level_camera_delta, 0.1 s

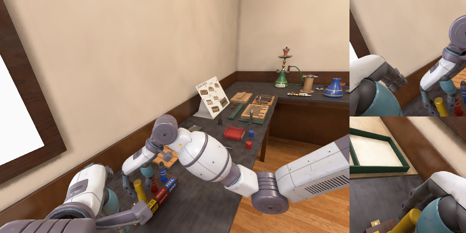R -173 471 454, -2 100 1, -100 -2 -10, 18, tips 20 38 152, 38 79 155, 9 74 153. L -181 328 289, 1 89 46, 48 40 -78, 119, tips 22 14 152, 30 -130 154, 6 -130 154. Base. Camera 592, -4 40 92, 100 10 0

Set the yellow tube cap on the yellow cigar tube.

R500500500500500500519t501489500i497509499m500515500 L500500500 B500500500
